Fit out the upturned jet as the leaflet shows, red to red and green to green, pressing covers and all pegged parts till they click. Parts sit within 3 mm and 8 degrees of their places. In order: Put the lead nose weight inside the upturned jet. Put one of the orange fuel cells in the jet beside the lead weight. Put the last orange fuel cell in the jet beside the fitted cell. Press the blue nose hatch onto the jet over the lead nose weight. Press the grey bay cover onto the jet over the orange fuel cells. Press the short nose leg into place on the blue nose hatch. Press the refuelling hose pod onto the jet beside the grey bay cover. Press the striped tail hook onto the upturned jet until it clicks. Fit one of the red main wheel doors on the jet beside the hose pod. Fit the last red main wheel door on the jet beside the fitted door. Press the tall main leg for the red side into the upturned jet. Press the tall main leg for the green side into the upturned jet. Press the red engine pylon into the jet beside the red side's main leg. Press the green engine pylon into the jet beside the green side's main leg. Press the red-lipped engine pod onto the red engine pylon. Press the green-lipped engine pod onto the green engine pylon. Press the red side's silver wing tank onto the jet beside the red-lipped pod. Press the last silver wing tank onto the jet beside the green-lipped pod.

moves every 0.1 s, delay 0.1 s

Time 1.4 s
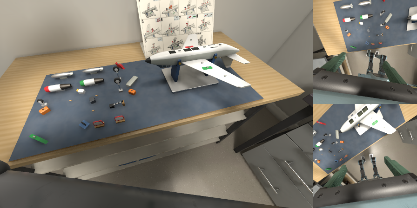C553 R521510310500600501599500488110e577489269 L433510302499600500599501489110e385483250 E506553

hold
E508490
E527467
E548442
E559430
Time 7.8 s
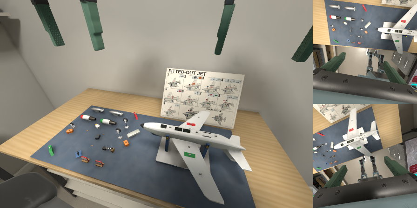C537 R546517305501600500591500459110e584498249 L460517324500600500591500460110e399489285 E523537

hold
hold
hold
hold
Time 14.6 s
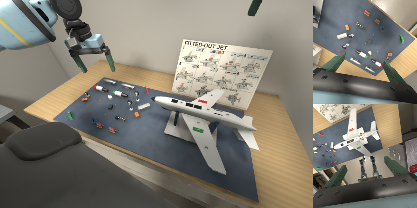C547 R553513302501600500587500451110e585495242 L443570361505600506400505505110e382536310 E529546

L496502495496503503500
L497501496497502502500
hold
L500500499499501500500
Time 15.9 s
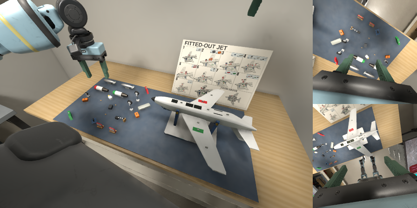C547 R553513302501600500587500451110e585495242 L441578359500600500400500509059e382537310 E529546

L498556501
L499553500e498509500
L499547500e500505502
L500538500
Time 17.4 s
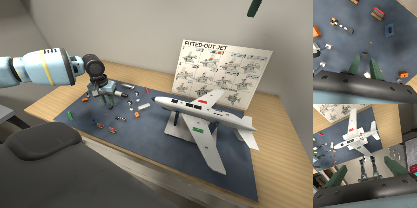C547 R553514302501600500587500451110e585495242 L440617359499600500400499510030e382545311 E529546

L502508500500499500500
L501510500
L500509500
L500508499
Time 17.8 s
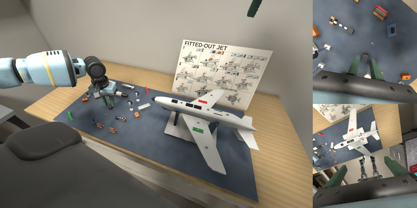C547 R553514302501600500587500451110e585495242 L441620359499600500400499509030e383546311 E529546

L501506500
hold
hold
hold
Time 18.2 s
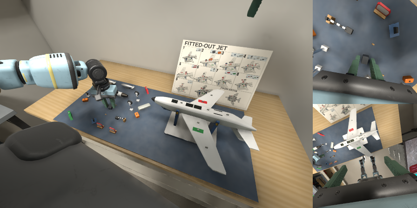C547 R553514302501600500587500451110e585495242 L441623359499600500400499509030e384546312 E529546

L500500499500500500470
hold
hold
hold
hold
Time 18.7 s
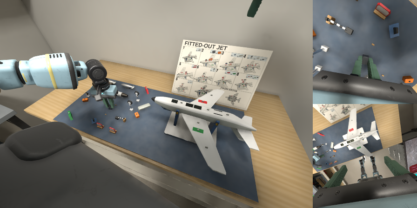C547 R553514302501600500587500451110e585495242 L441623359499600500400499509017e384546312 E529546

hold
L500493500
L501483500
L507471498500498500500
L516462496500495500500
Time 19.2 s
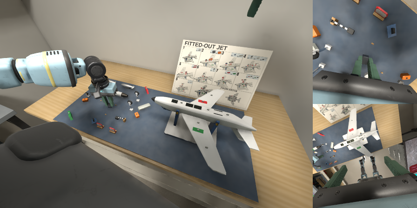C547 R553514302501600500587500451110e585495242 L441618359499600500400499509017e383546311 E529546

L530459492500486500500e511486510
L542459488500476500500e521482515
L549463486499471500500e528480519
L552468486499469500500
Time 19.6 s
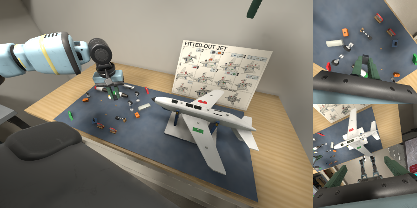C547 R553514302501600500587500451110e586495242 L456600355499600501402500482017e388541315 E529546

L554472485500468501500
L557475484500468500500
L558480483500468500500e545480517
L558483484500469500500e549479514
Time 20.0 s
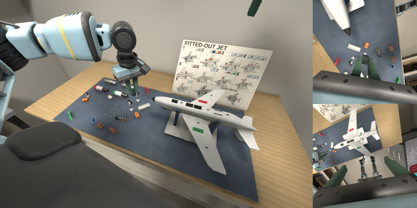C547 R553513302501600500587500451110e585495242 L480588347499600500422499438017e404532324 E529546

L558486484500470500500e551482511
L556489485500472500500e551486508
L551494486500479500500e547491505
L544498487500488499500e542493502
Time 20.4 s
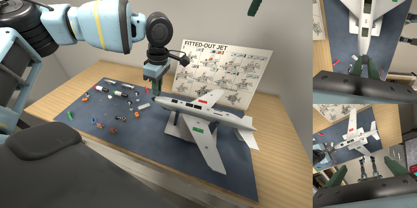C547 R553513302501600500587500451110e585495242 L506582340498600500455499411017e427524329 E529546

L535501490500494499500
L525502493
L514506496
L506507499
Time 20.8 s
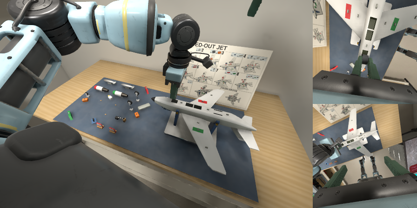C547 R553514302501600500587500451110e585495242 L519583336499600500463499407017e442522329 E529546

L501505500
hold
hold
hold
hold
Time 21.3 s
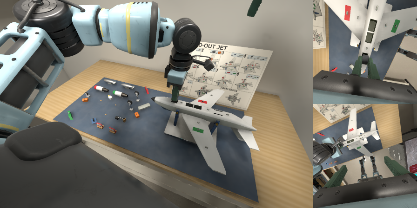C547 R553514302501600500587500451110e585495242 L520585335499600500462500407017e444523329 E529546

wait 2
L500503500
L500506500501501500500
L500506500
L500504500
L500503500
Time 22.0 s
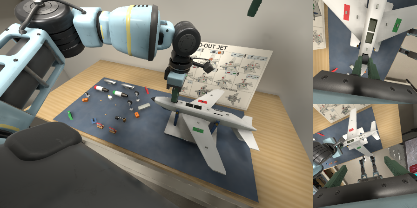C547 R553514302501600500587500451110e585495242 L520587335499600501462500408017e444524330 E529546

L500503500
L500503500
L500504500
L500505500
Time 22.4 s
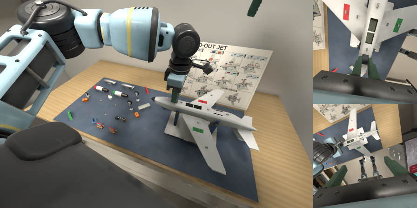C547 R553514302501600500587500451110e585495242 L520588336499600501462501408017e444525330 E529546

L500504500
hold
hold
hold
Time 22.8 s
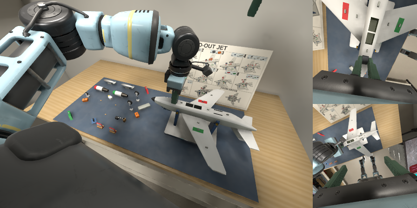C547 R553514302501600500587500451110e585495242 L520589335499600501462500408017e444526330 E529546

L500500500500500500511
hold
hold
hold
hold
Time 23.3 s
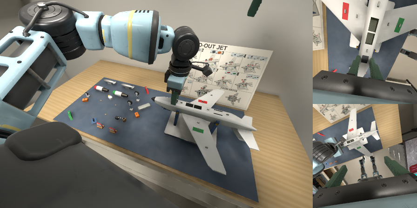C547 R553514302501600500587500451110e585495242 L520589335499600501462500408028e444526330 E529546

hold
L499495500
L497489501
L488489504
L476493507500499500500e478496499
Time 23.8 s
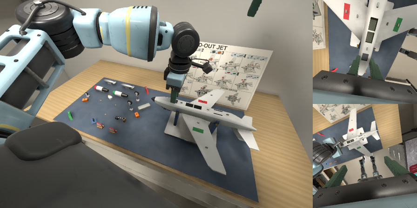C547 R553514302501600500587500451110e585495242 L519586336499600501462501408028e443525330 E529546

L462498511500498500500e465498498
L451501514500496500500e454501496
L444505516500493500500
L442507517500491500500
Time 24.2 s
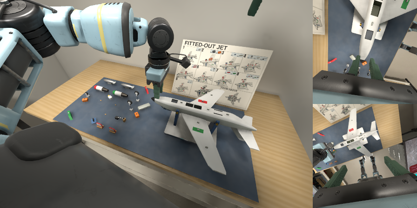C547 R553513302501600500587500451110e585495242 L501585341500600501466501406028e428524329 E529546

L441509517499490501500
L442510517499489501500e454512485
L442511517500489501500e456512482
L442512517500489500500e459513480
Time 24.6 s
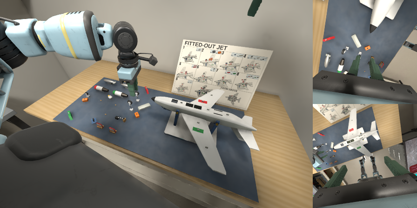C547 R553513302501600500587500451110e585495242 L475590349499600500482500402028e405530324 E529546

L442512517500489500500
L443513518500489500500
L443515517500489501500
L443515517500489501500
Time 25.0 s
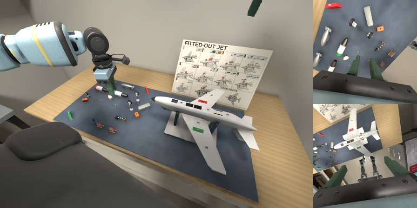C547 R553513302501600500587500451110e585495242 L449595358500600500499500400028e388537314 E529546

L443516517500489500500
L443517517500490500500
L445518516500490500500
L447519515500491501500
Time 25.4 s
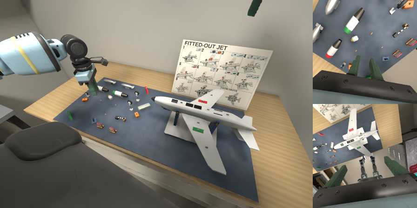C547 R553513302501600500587500451110e585495242 L424603365500600499515499401028e377543306 E529546

L453519514501494501500
L460519512501497500500
L469518509
L477517507500499501500
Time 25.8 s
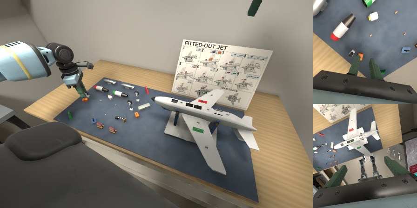C547 R553513302501600500587500451110e585495242 L404611371500600499523500403028e374547301 E529546

L487514505
L494510502
L498505501501500500500
hold
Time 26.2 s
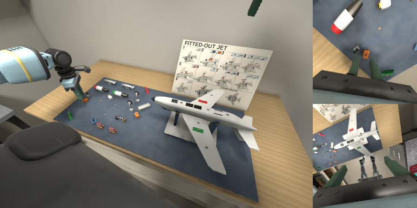C547 R553513302501600500587500451110e585495242 L399617373499600499523500403028e374547302 E529546

hold
hold
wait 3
L501504499
L502508499500500499500
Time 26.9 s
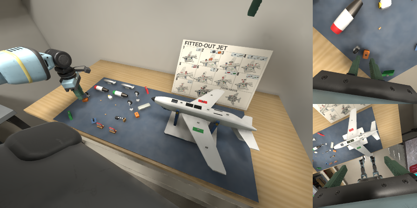C547 R553513302501600500587500451110e585495242 L399617373499600500523500403028e374547302 E529546

L502510500
L500510500
L500509500
L500506500
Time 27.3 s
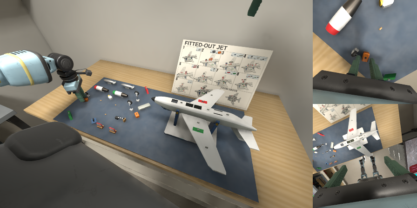C547 R553513302501600500587500451110e585495242 L399621373500600500523500403028e374548302 E529546

L500503500
hold
hold
hold
L500500500500500500472
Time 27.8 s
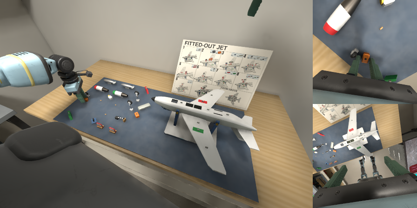C547 R553513302501600500587500451110e585495242 L400623373500600500523500403028e374548302 E529546

hold
hold
hold
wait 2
L501493500
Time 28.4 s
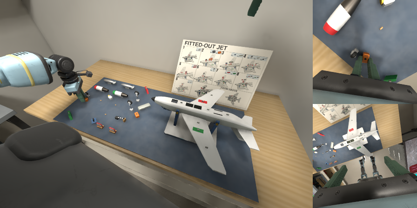C547 R553513302501600500587500451110e585495242 L399623373500600500523500403017e374548302 E529546

L502484499
L510477497
L520473494500501500500
L535471490500503500500
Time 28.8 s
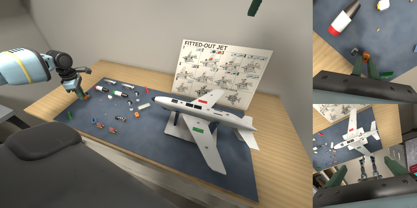C547 R553513302501600500587500451110e585495242 L402616372500600500523500403017e374548301 E529546

L547471486500505500500
L554474484499507500500
L556477483499509500500
L557480483499510500500e516489518
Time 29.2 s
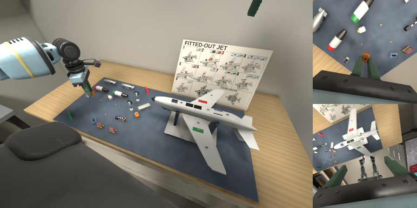C547 R553513302501600500587500451110e585495242 L420604366500600501516501401017e375546303 E529546

Re501498499 L558481482500510500500e520486520
L559483482500510500500e525487522
L559484482499510500500e527489523
L559484482499510499500e533486524
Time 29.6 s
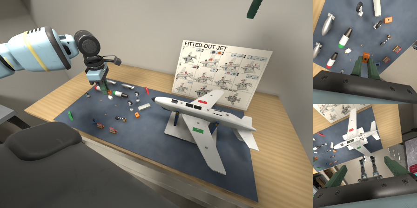C547 R553514302501600500587500451110e585495242 L446596358499600501501501400017e384541312 E529546

L559485482500510499500e536484523
L559487482500510500500e539485522
L560488482500509500500e544486521
L560489482500509499500e546486518
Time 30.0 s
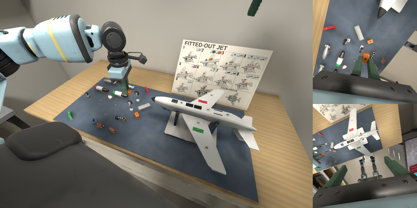C547 R553513302501600500587500451110e585495242 L473589350499600501485500401017e400534322 E529546

L560489483500510499500
L560490482500510500500
L559492482500510500500
L558492483500508499500e554492505
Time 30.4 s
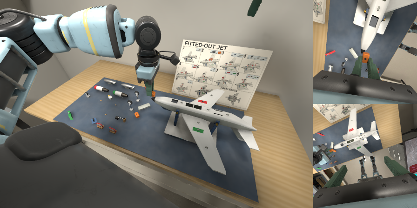C547 R553513302501600500587500451110e585495242 L499584341499600500471500404017e423529329 E529546

L554495483500506499500e550493501
L547497485e546494498
L540500488
L530503492
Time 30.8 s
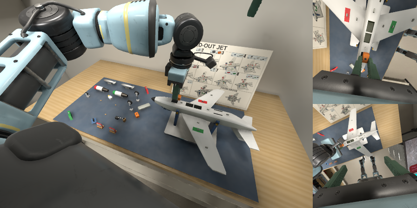C547 R553514302501600500587500451110e585495242 L523582333499600500462500407017e446526330 E529546

L521507494
L511509497
L503510499
hold
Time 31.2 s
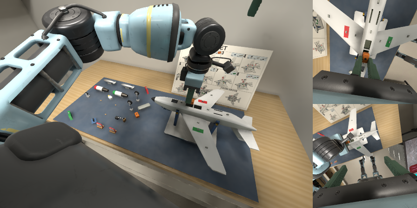C547 R553513302501600500587500451110e585495242 L533584331500600500462500407017e455527329 E529546

L500502500
hold
L500500500
hold
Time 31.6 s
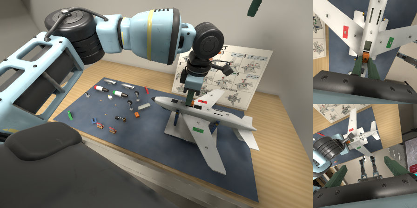C547 R553513302501600500587500451110e585495242 L533586330500600500462500407017e455528329 E529546

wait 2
L500501500
L500503500499500499500
L500504500
L500503500
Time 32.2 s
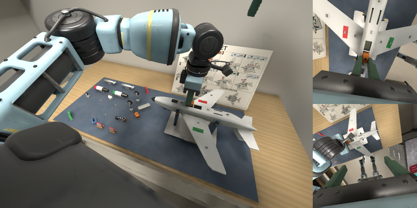C547 R553513302501600500587500451110e585495242 L533587330501600500462500407017e455529329 E529546

L500504500
L500504500
L500504500
L500504500
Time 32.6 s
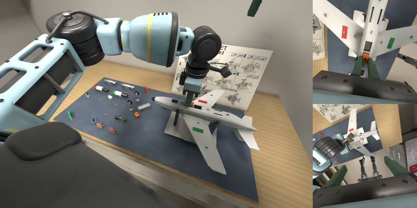C547 R553513302501600500587500451110e585495242 L533588330501600499462500407017e455530330 E529546

hold
hold
hold
L500500500500500500511
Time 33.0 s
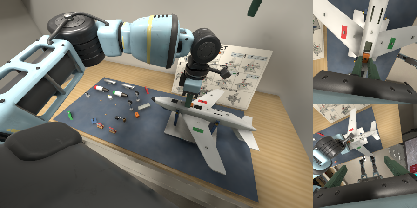C547 R553513302501600500587500451110e585495242 L533589330501600499462500407017e455530330 E529546

hold
hold
hold
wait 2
L498495501
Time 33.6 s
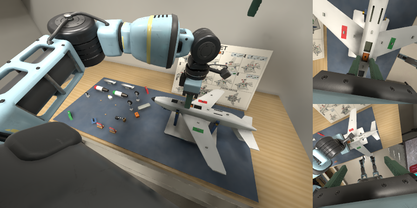C547 R553513302501600500587500451110e585495242 L533589330501600499462500407028e455530330 E529546

L495491501
L484491504e483493501
L471492507500503500500e472493502
L458493510500510500500e459498503
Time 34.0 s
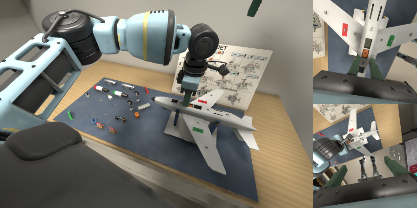C547 R553514302501600500587500451110e585495242 L530587331501600500462500407028e451529330 E529546

L448495512500516500500e449501501
L444498514500520500500e446503498
L442505514500522501500e446508495
L444513514500522501500
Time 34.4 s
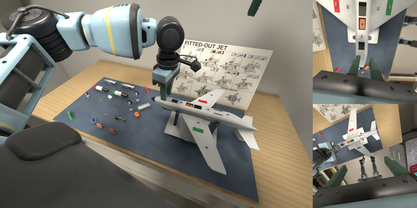C547 R553513302501600500587500451110e585495242 L508584337501600500443500418028e430528330 E529546

L448523512500521501500
L456532511500521501500
L465539509500520501500
L476541506501516501500e481516494
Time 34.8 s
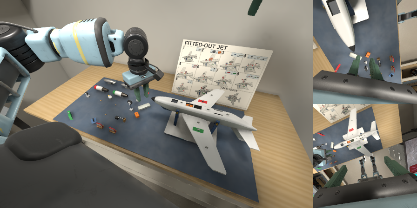C547 R553513302501600500587500451110e585495242 L485594343500600500419500441028e410536327 E529546

L485540504501512500500e491513497
L492534502500507500500e496512499
L495527501500503500500e499510500
L498519501
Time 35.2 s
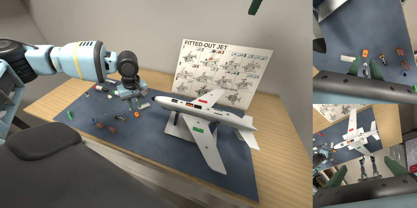C547 R553513302501600500587500451110e585495242 L477611344499600500409499458028e404542325 E529546

L500513500
L501506500
hold
hold
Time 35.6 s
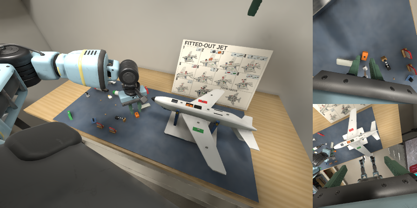C547 R553513302501600500587500451110e585495242 L477617345499600500409499459028e404545325 E529546

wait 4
L500504500
L501508499
L501510499
L500510500
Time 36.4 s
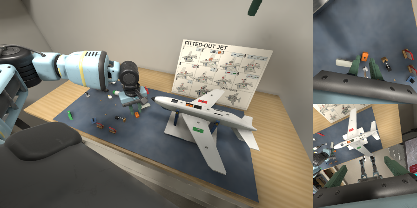C547 R553513302501600500587500451110e585495242 L477619345499600500409500458028e405546326 E529546

L500508500
L500506500
hold
hold
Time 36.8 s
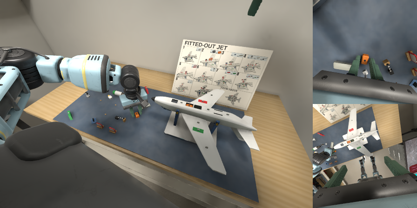C547 R553513302501600500587500451110e585495242 L477622344499600500409500458028e405547326 E529546

hold
L500500500500500500472
hold
hold
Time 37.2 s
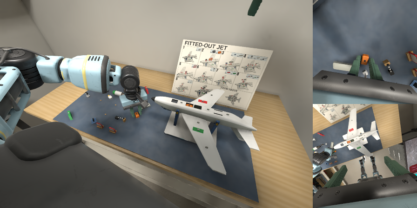C547 R553513302501600500587500451110e585495242 L477622344499600500409500458019e405547326 E529546

hold
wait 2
L500493500
L500485500
L501473500500499500500
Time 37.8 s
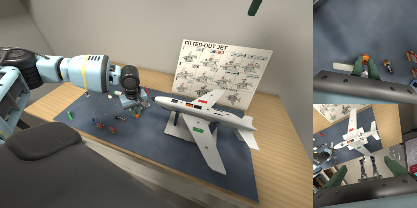C547 R553513302501600500587500451110e585495242 L477621344499600500409500458017e405547326 E529546

L502462500500497500500e497483498
L505451498500493500500
L509444497500489500500
L515444496499485501500
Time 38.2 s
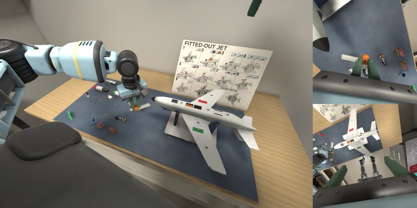C547 R553514302501600500587500451110e585495242 L479605344500600501412500453017e404541325 E529546

L521446495499484501500e521475505
L529454492500485500500e527476506
L536463491500485500500e532477506
L544476489500485500500
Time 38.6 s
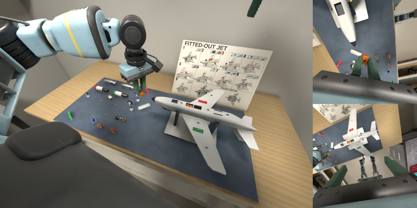C547 R553514302501600500587500451110e585495242 L488582342500600500425500434017e412531327 E529546

L551486487500484500500
L554498486500484500500
L556505485500484499500e552492502
L554511486500484499500
